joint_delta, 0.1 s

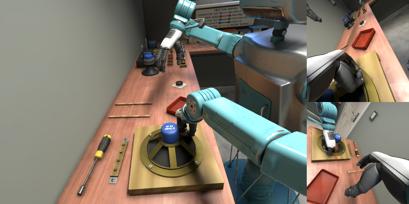R joints 123 50 -71 123 94 -83 43, 459 -136 1063, 0 0 -100, 83 56 0, 81, tips 15 -1 124, 21 94 126, 4 95 126. L joints 111 48 -97 123 91 -48 2, 451 80 878, 0 0 -100, -29 96 0, 0, tips 20 -36 107, 18 -56 109, 7 -45 63. Torso joints 177. Base. Camera 575 529 1310, -3 -85 -53, -99 10 -10

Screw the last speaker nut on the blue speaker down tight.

R500500500500500500500501t500500500i500500500m500501500 L500500500500500500500501t500478483i505522484m500500501
